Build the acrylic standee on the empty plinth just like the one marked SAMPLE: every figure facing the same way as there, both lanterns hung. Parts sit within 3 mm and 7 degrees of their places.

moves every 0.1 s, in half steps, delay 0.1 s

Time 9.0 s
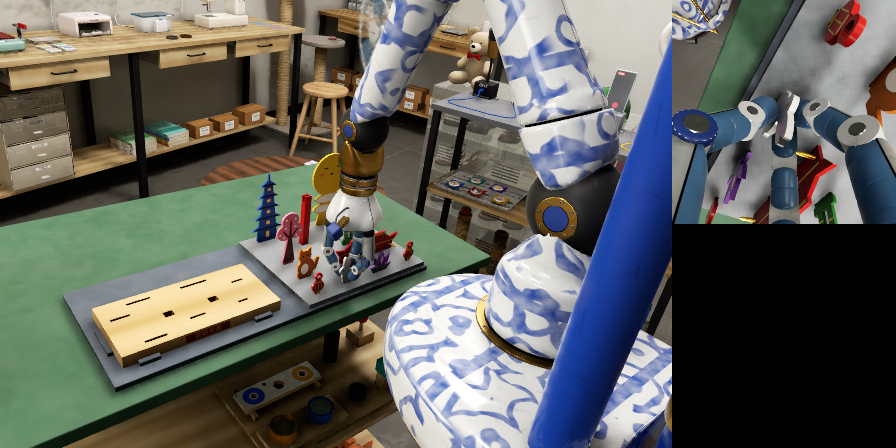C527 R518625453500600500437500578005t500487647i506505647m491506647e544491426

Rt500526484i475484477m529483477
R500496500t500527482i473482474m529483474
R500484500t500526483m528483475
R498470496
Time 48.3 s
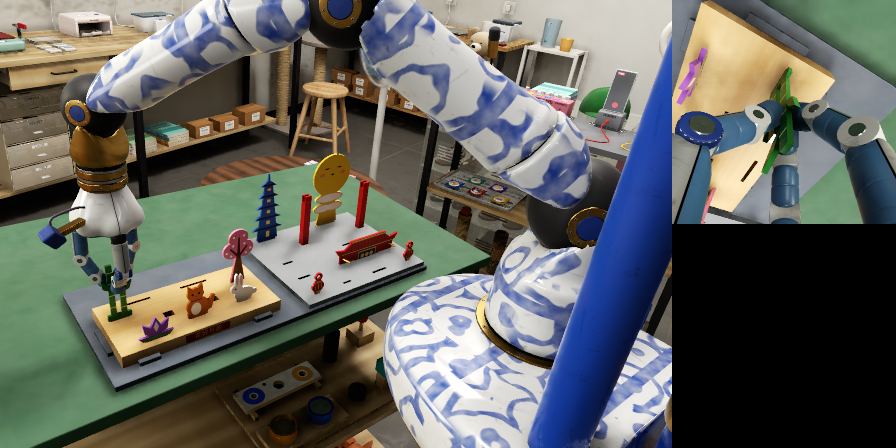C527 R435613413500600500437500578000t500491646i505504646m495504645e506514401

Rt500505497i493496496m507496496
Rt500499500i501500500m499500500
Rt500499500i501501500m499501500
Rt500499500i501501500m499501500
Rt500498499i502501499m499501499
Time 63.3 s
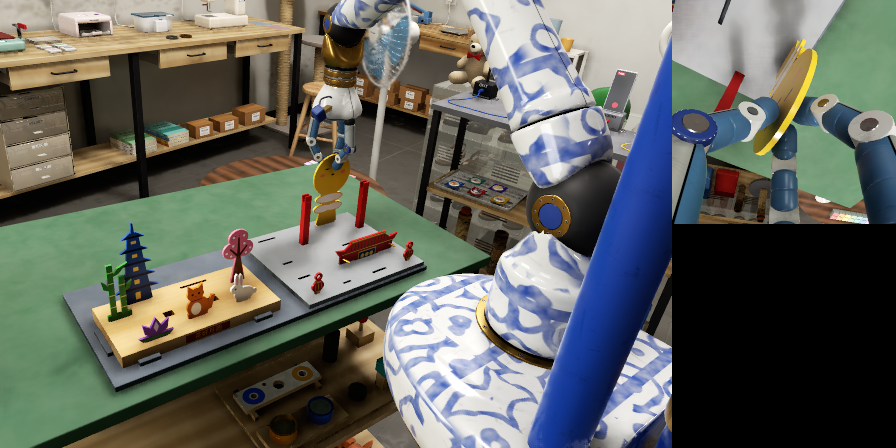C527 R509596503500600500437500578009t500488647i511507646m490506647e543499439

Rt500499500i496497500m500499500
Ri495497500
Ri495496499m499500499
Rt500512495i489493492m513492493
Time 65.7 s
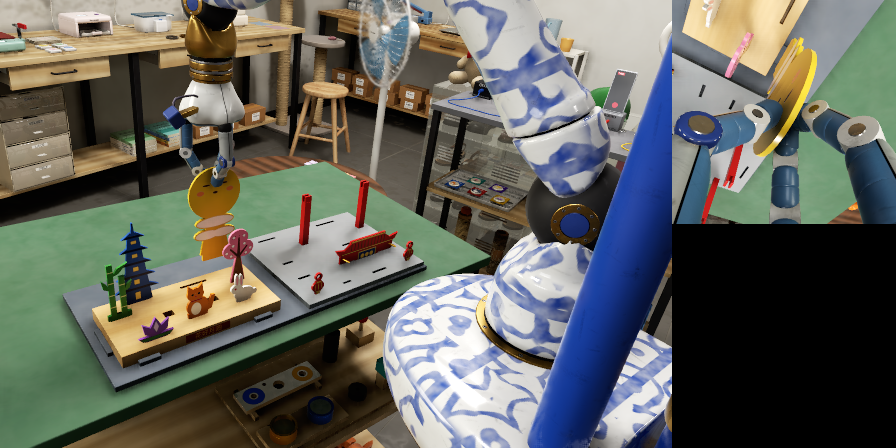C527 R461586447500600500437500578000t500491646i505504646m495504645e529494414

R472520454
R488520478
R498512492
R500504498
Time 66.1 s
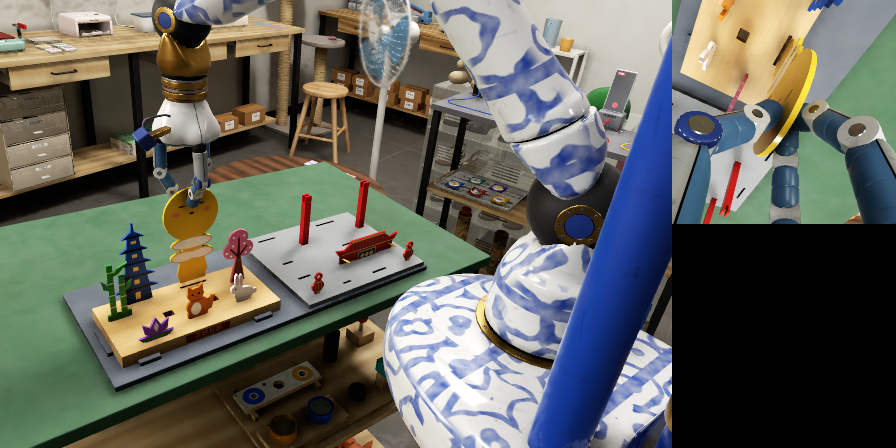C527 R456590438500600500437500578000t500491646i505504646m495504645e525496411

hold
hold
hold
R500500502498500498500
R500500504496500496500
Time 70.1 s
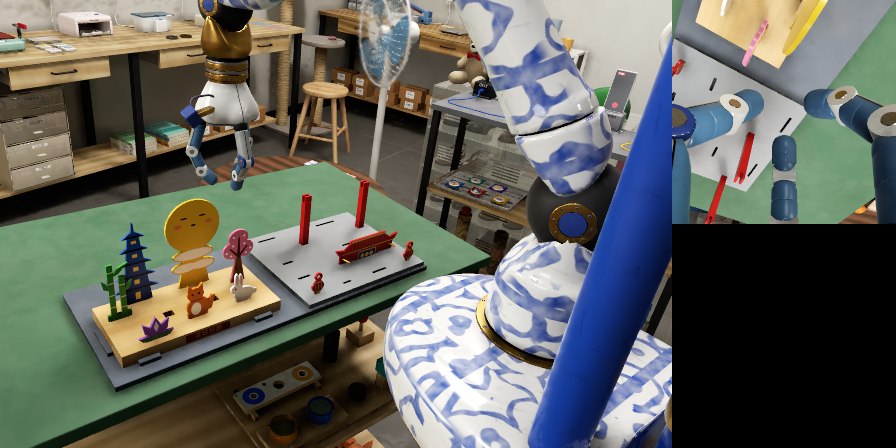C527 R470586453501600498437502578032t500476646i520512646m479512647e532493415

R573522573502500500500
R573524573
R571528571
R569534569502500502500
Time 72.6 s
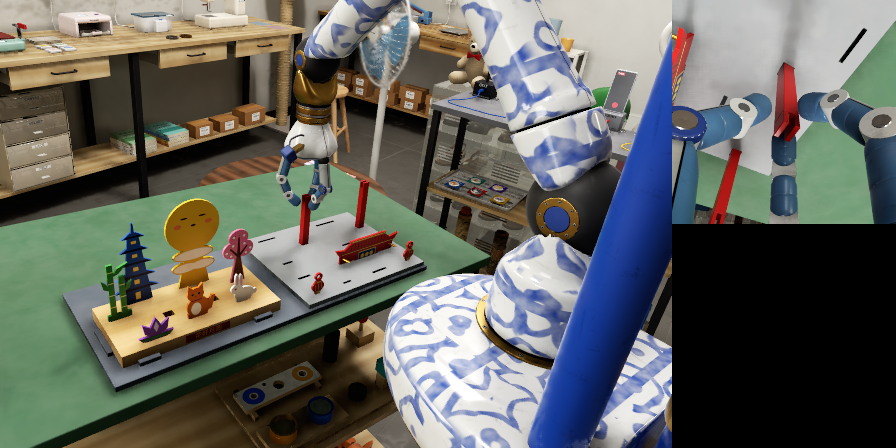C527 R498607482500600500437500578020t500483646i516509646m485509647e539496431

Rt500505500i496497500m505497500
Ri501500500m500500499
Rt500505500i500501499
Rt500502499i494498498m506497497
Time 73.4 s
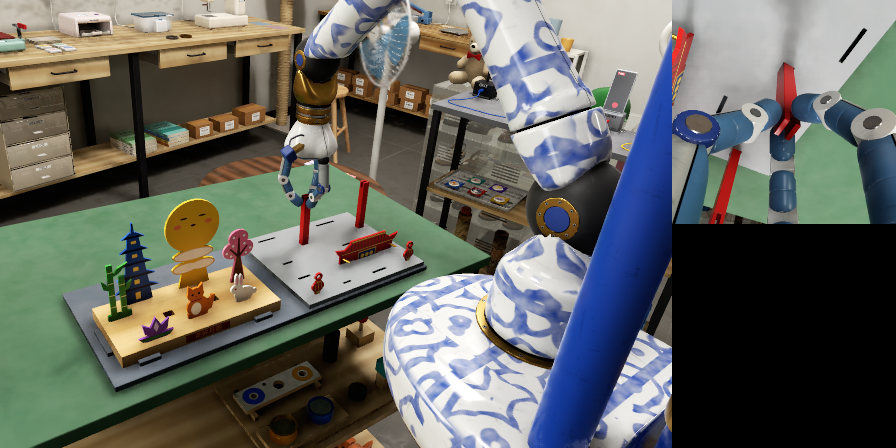C527 R498607482500600500437500578010t500490646i514506647m488505646e539496431

R500484500
R500468496m513496494
R498460474
R494458448
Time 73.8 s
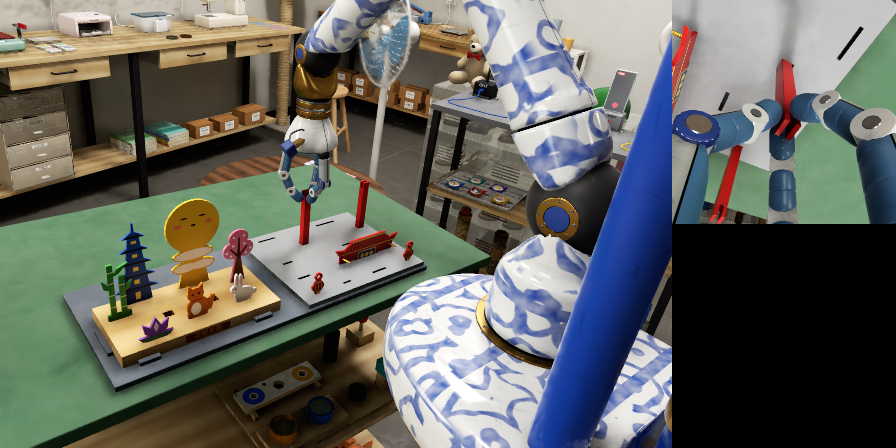C527 R498604481500600500437500578009t500490646i513506647m488505647e540495430

R483468424
R471478410500500500500
R461488406502500500500i486496493m513496494
R457494408
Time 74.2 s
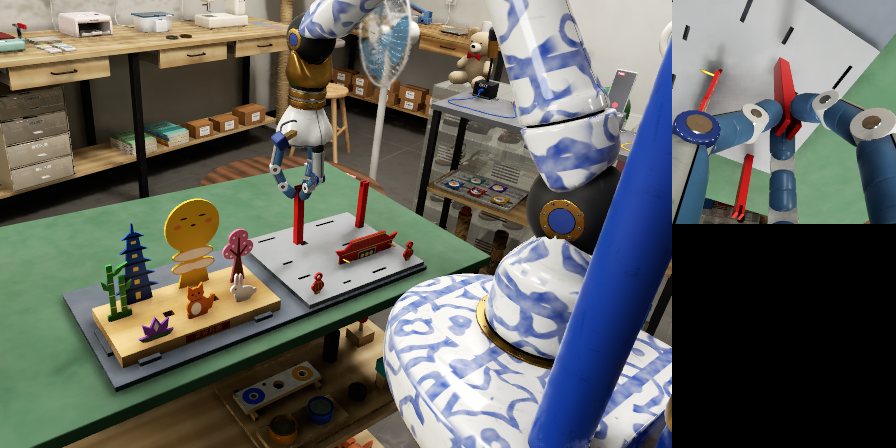C527 R494597466499600501437499578009t500490646i513506647m488505647e543488420

R451498410500500502500
R445500412500500502500
R441500412
R437500416500500502500
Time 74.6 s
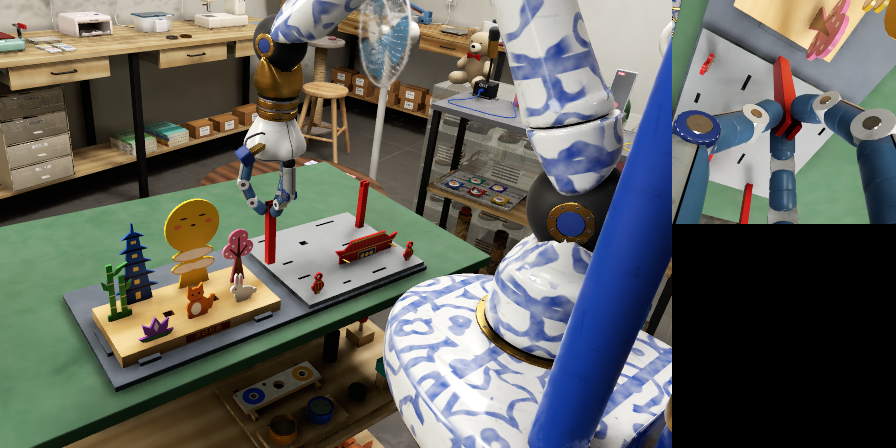C527 R484596446499600502437497578009t500490645i513507647m488505647e541487411

R435500420
R431496425502500502500
R425496431t500505497m514497493
R424496437
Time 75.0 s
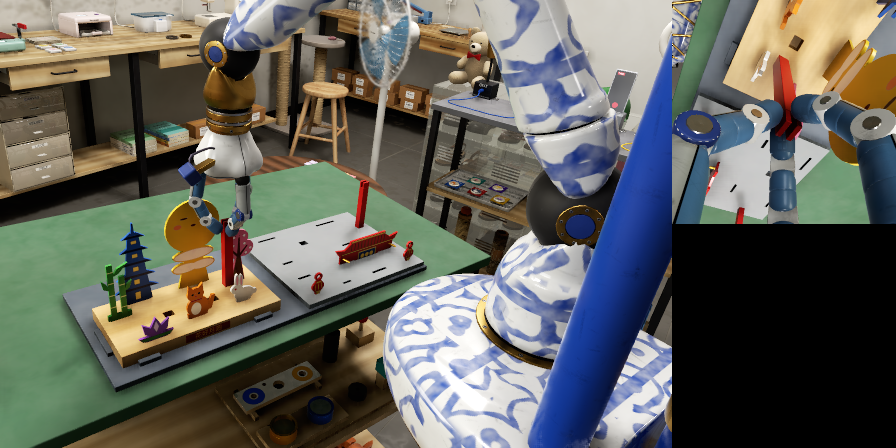C527 R469596429498600504438496578009t500490645i513507647m488505647e534489405

R430504451500500502500
R442512466
R464524482
R484530494
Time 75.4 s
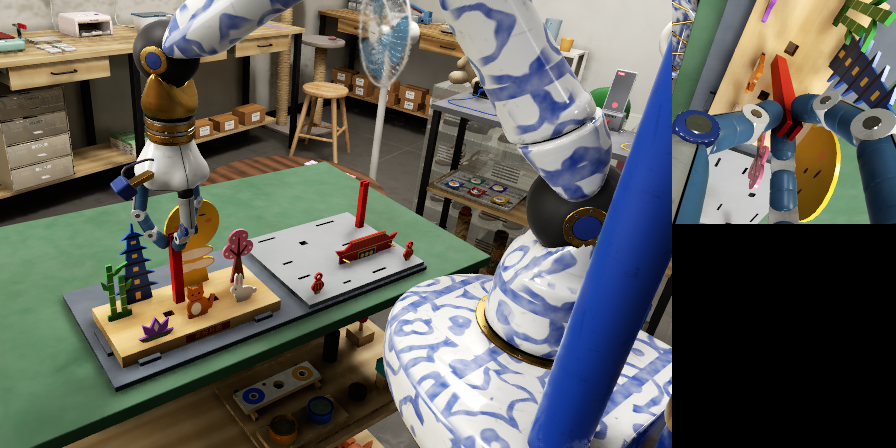C527 R454597418498600504438496578009t500491645i513507647m488506647e524495402

R496520500
hold
hold
R502498500500500502500
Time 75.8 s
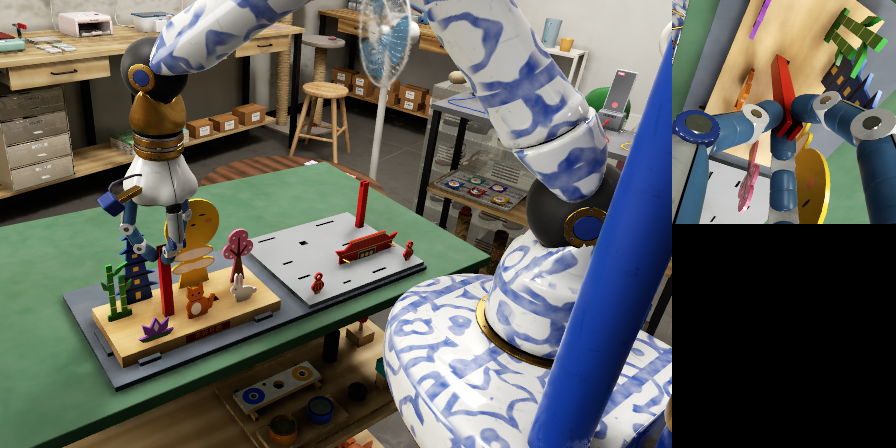C527 R452601417497600504438495578009t500491645i513507647m488506647e522497402

hold
Rt500504498i486496493
R500500502502500500500
R502502500506500502500
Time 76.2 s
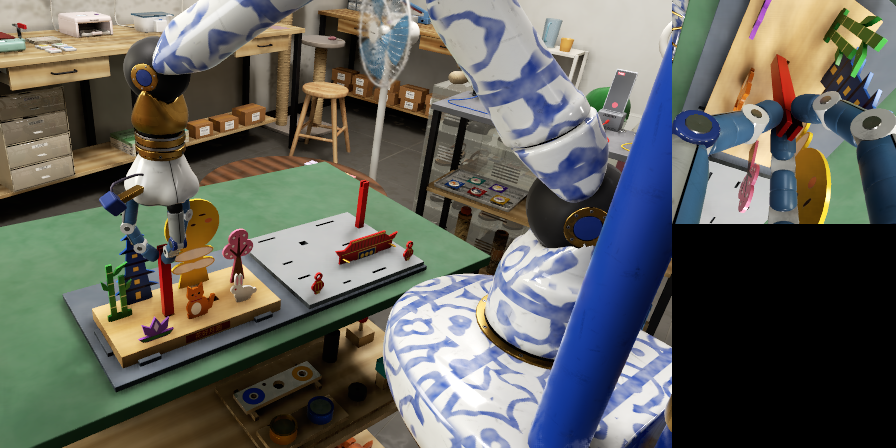C527 R452601417497600504438495578009t500491645i513507647m488506647e522497402

R504502498510500504500
R502500498508500504500
R500502500
R500508500
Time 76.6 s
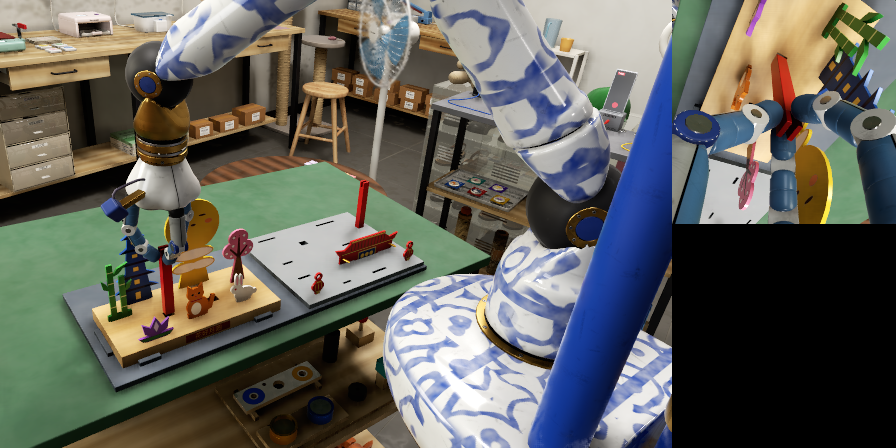C527 R452601417494599509438489578009t500490645i513507647m488506647e523496400

R500510500
R500510500t500503499i485497493m514497493
R500510500
R500510500
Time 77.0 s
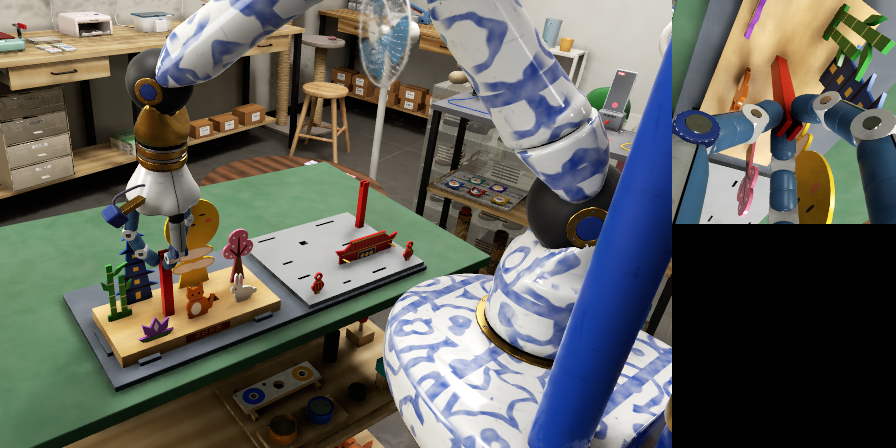C527 R452603417494599509438489578009t500490645i513507647m488506647e522497400

R500510500
hold
hold
Ri486496493m513496493
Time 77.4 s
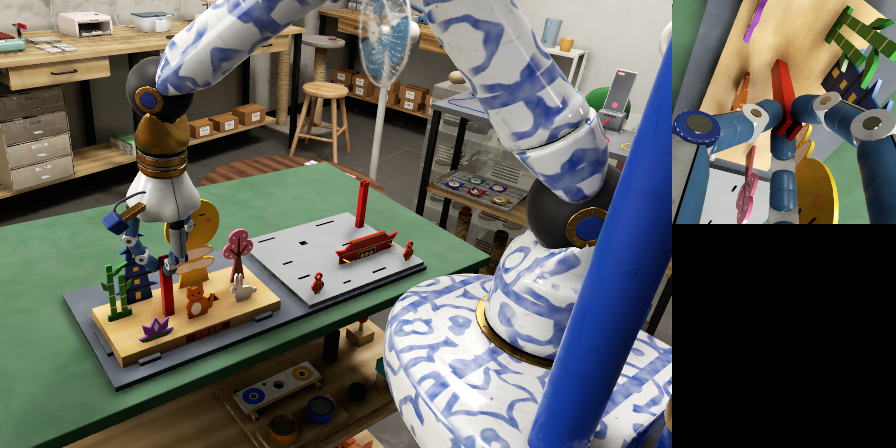C527 R452605417494599509438489578009t500490646i513507647m488506647e521497400

Rt500501499i493498497m507499497
Rt500499500i500500501m500500501
Ri501501500m499501500
Rt500498500i501501500m499501500
Rt500498500i501501499m499501499
Rt500496500i502502499m498502499
Rt500492500i506504499m494504499
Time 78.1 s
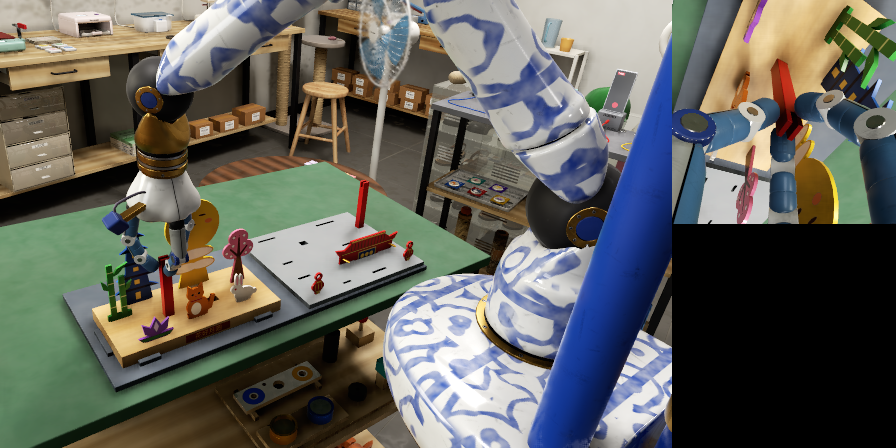C527 R452605417494599509438489578014t500487646i515508647m486507647e521497400

Rt500492501i505503500m495503500
Ri502501500
Rm499501500
R502486500t500496500i501501500m498502500
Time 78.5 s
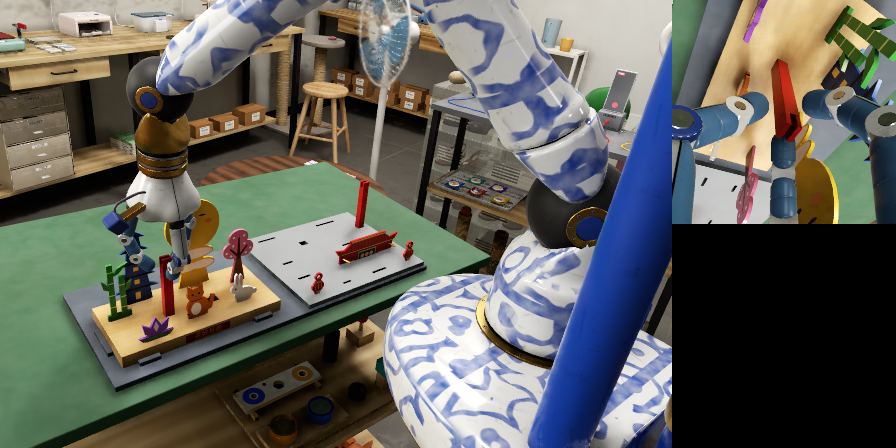C527 R452605417494599509438489578027t500479646i519511646m481510647e521497400

R502466502t500497500
R510452512
R524446530
R540452550
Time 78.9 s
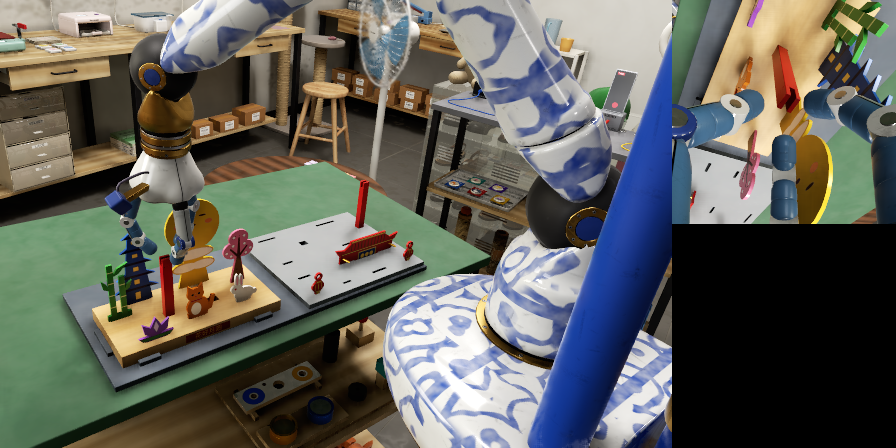C527 R454598419494599509438489578031t500476647i520512646m480512647e524495400

R558466568498500498500
R565478578
R569486583498500498500
R569494583496500496500
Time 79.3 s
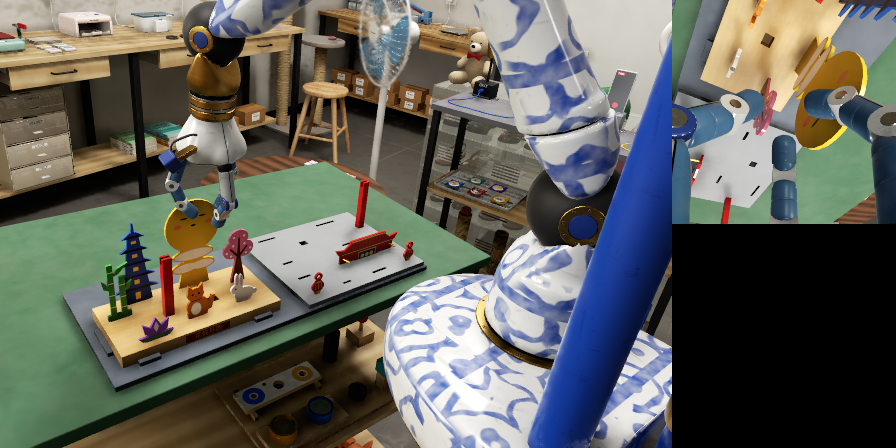C527 R467591434494599508438490578031t500476647i521512646m480512647e535488404

R569498581
R569500581498500498500
R571500581498500498500
R569502581498500496500
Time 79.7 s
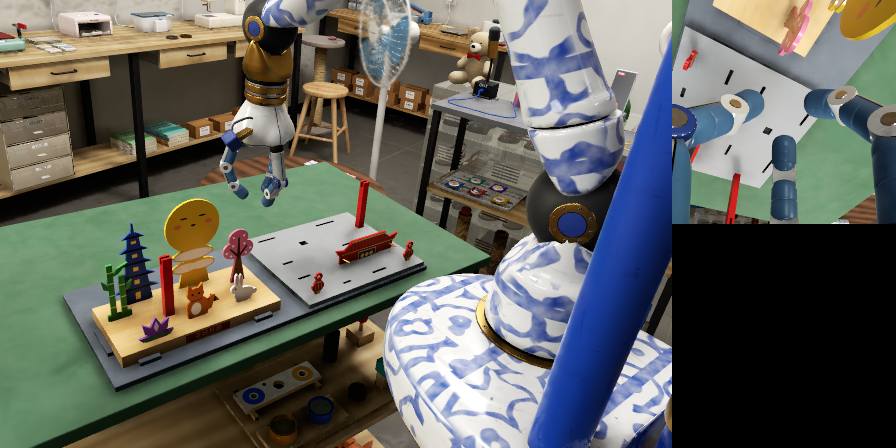C527 R482591452496600506437493578032t500476647i521512646m480512647e542486410

R569506583498500496500
R569508581496500498500
R569506581
R569508581498500498500
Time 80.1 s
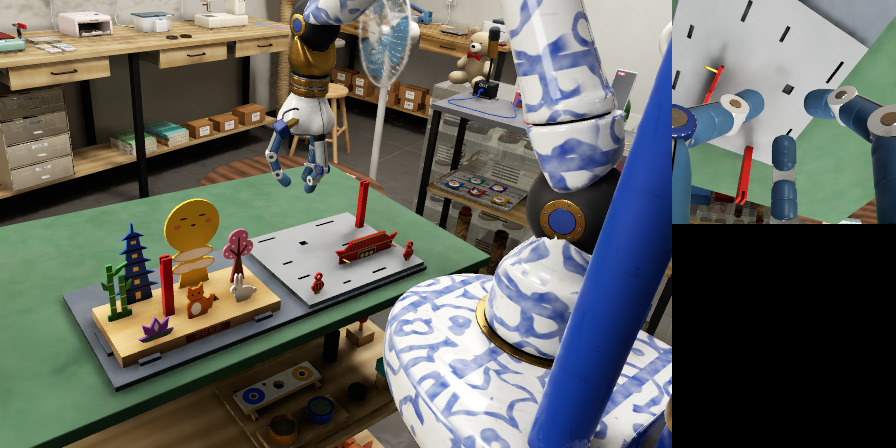C527 R497592469497600503437496578032t500476647i521512646m480512647e546486417

R569510581498500496500
R569514581
R569514579498500498500
R567518580498500498500
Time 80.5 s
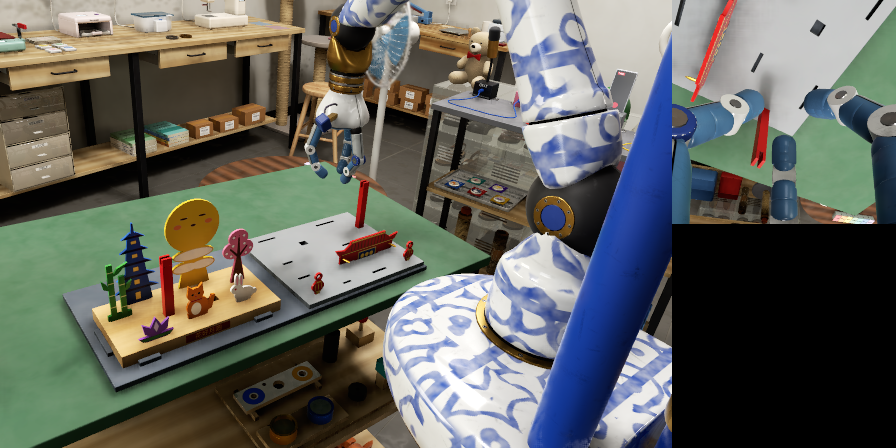C527 R513594487499600501437498578032t500476647i521512646m480512647e548489427

R563524576
R550526560
R532526538
R516518518
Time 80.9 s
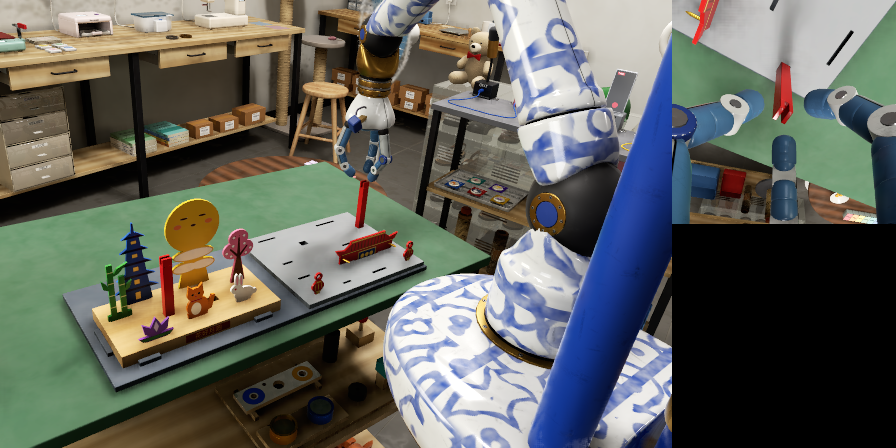C527 R525600502499600500437500578032t500476647i521512646m479512647e551494437

hold
hold
hold
R498502500
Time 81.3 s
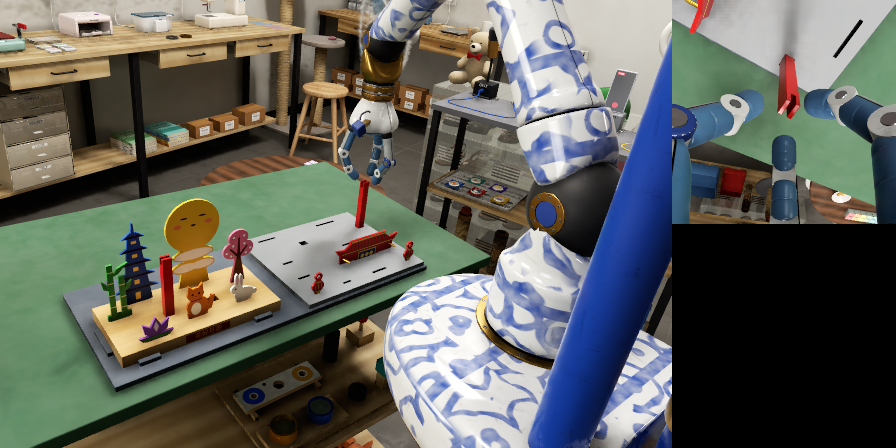C527 R526601503500600500437499578032t500476647i521512646m479512647e551496439

R498512500
R498524500
R498528500
R500524500498502500500
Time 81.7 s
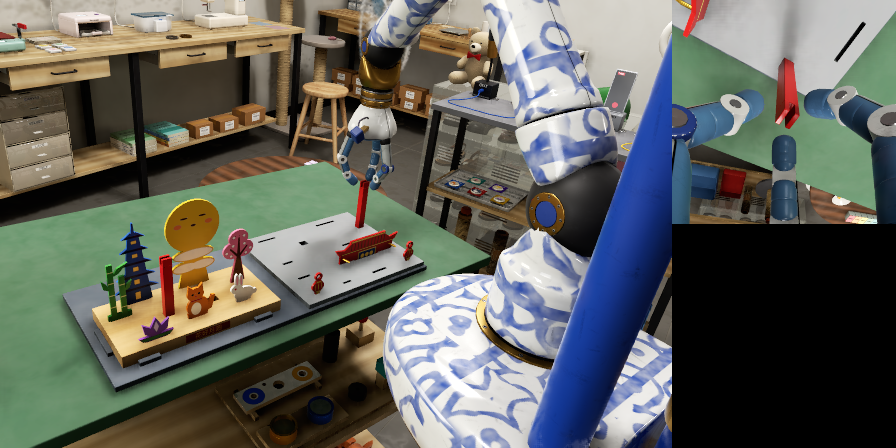C527 R526605503500600500437500578032t500476647i521512646m479512647e550497440

R500514500
R500504500500500500500
hold
R500498500t500503500i498499500m502499500
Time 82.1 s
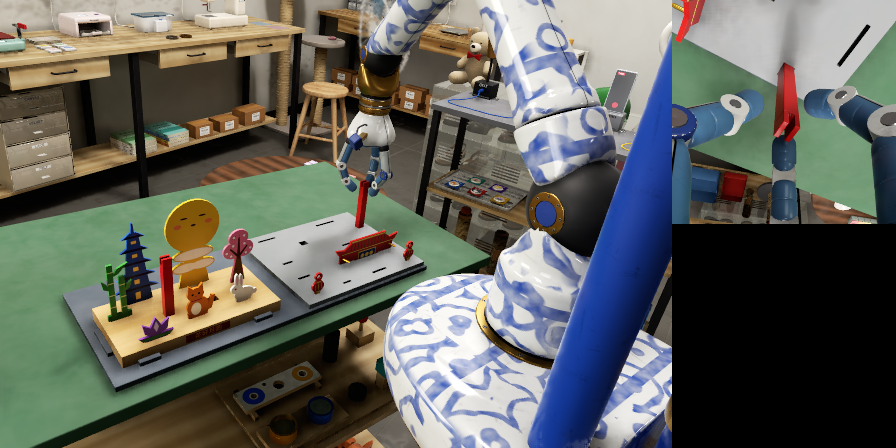C527 R526607503500600500437500578032t500476647i521512646m479512647e549498442

Rt500505500i496498500m504497500
hold
Rt500505500i496498500m504497500
Rt500505500i496497500m505498500
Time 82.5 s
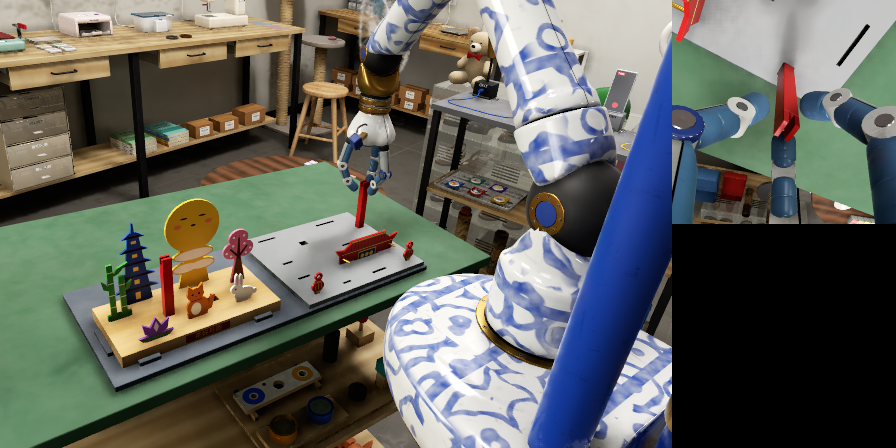C527 R526607504500600500437500578023t500481647i517510647m483510647e549498442

Rt500505500i496497500m505498500
Rt500505500i496497500m505498500
Rt500505500i495498500m505497500
Rt500505500i500501500m500500499
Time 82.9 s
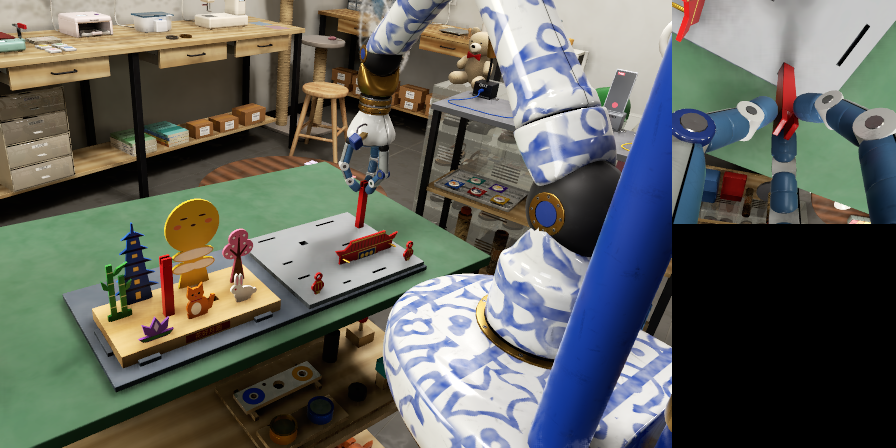C527 R526607504500600500437500578014t500487647i514507647m487508647e549498442

Rt500501500i498500499m502499499
Rt500503498i493497496m507496496
Rt500505496i489493494m512493494
R500498500t500508496i487492493m514493493
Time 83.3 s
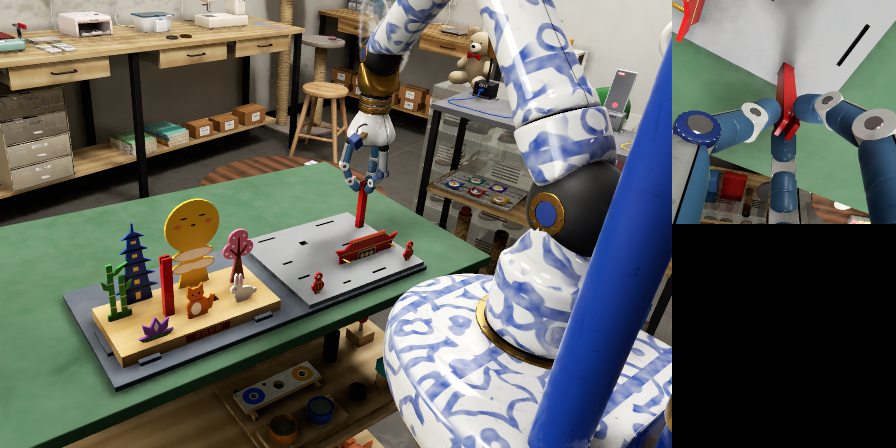C527 R526607504500600500437500578011t500489646i513507647m487507647e549498442

R500484500
R496468498i488495494
R484464486
R468466468
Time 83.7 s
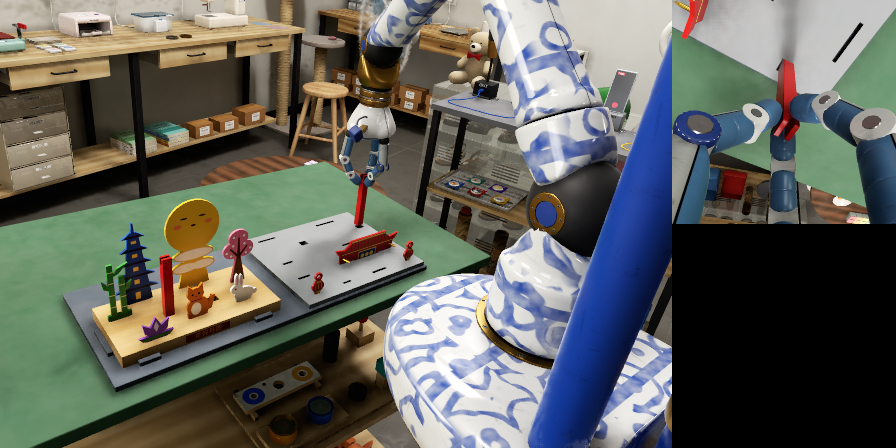C527 R525603503500600500437500578009t500490646i513506646m488506647e550497441

R452474446i487495494
R441482428502500500500
R439486418
R441488414500500502500
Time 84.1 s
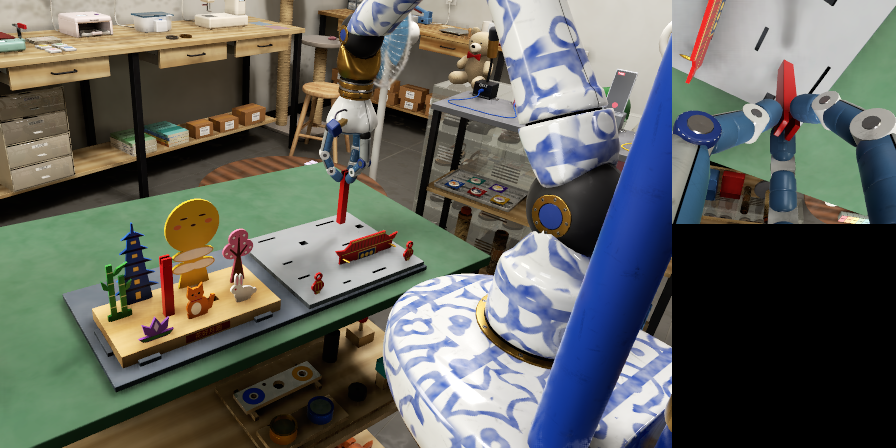C527 R514598490500600501437499578009t500490646i513506646m488506647e548492432

R443492414500500502500
R445492414
R443492414500500500500i487496494m513496494
R443494414500500502500
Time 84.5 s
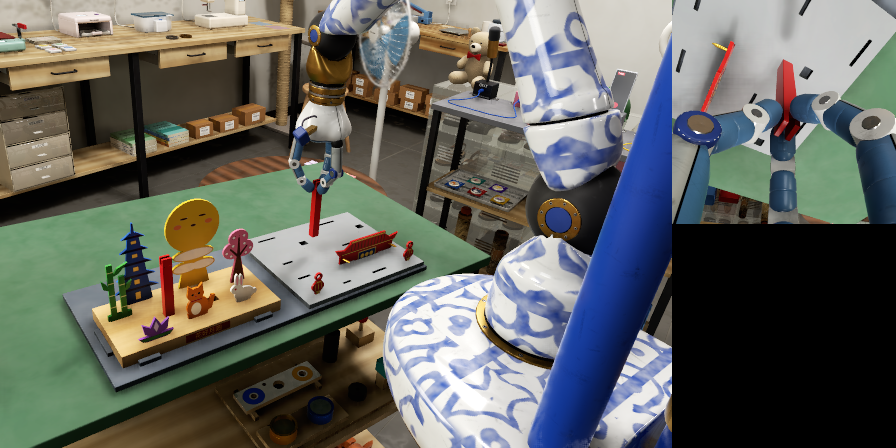C527 R501596471499600502437498578009t500490646i513506646m488506647e546488422

R443496412500500502500
R445496414500500502500
R443496416
R441498416500500502500
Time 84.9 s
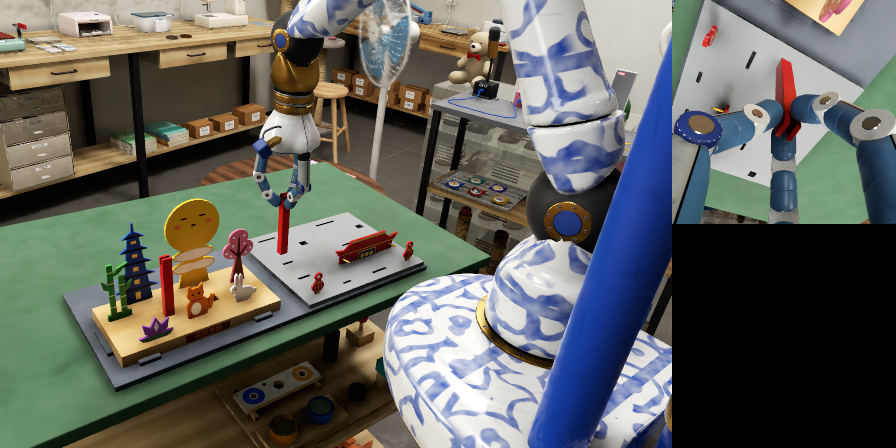C527 R489595452498600503438496578009t500491646i513507647m488507647e544486413

R437502418
R433506420
R433514430502498502500
R438520442
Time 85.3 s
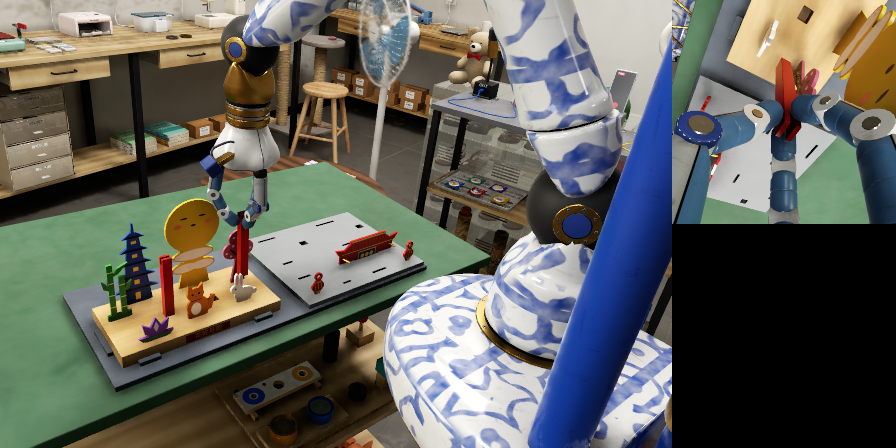C527 R474596435497600504437496578009t500491646i513507647m488507647e538487408

R456524464
R476524486t500506497m514496493
R492514496
hold
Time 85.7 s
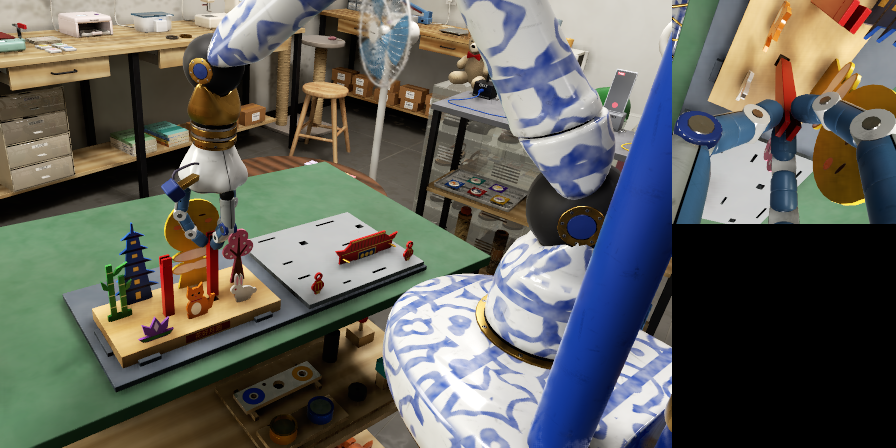C527 R466601428497600504437495578009t500491646i513507647m488507647e531491406

R500500500
hold
R500500500500502500500
R502500500500504500500
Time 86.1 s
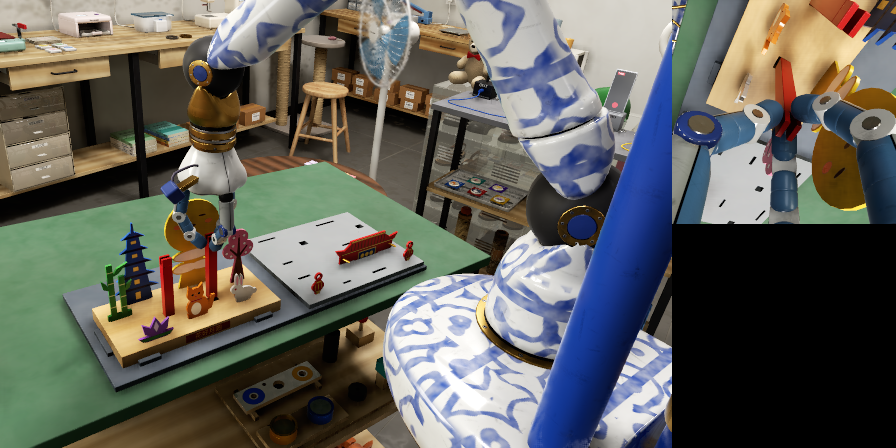C527 R466601428497600504437495578009t500491646i513507647m488507647e530491406

R504502500500506500500
R502504500500506500500
R500508500
R500510500
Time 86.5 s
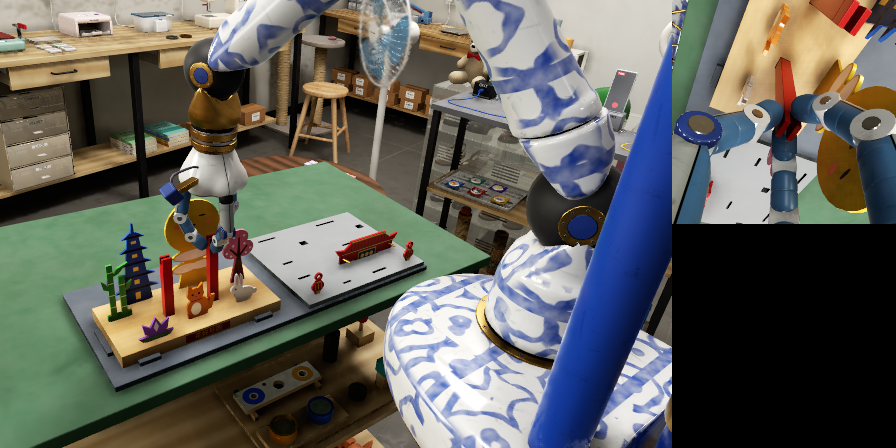C527 R466602428497600504440495580009t500491646i513507647m488507647e530491406

R502510500
R500510500e492504494
R500512502
R500508500
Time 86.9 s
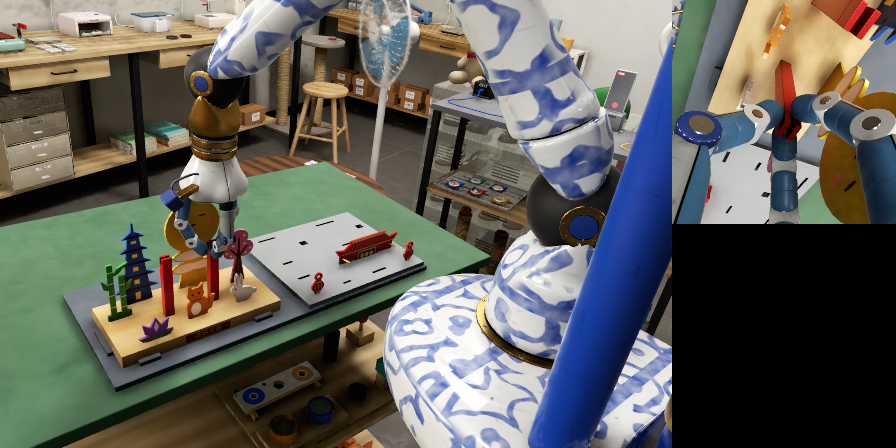C527 R466605428497600504440495580009t500491646i513507647m488507647e529492405

Rt500505497i486496493
R500500500
hold
R500500500
Rt500503499i492498497m508498497
Rt500501500i499500500m501500500
Rt500499500i501500500m499500500
Rt500498500i501501500m499501500
Rt500498499i501501499m499501499
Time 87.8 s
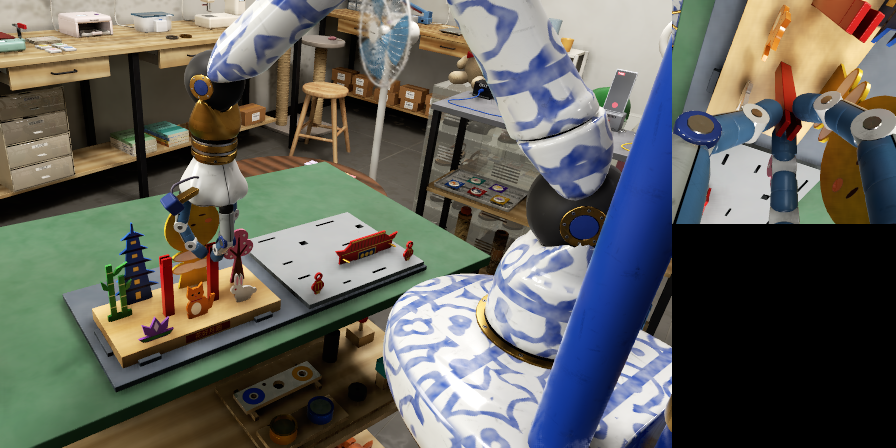C527 R466605428497600504440495580012t500490646i514508647m487508648e528493405

Rt500497499i502501499m498501499
Rt500492500i506504499m494504499
Rt500492501m495503500
Rt500493501i503502500m497502500
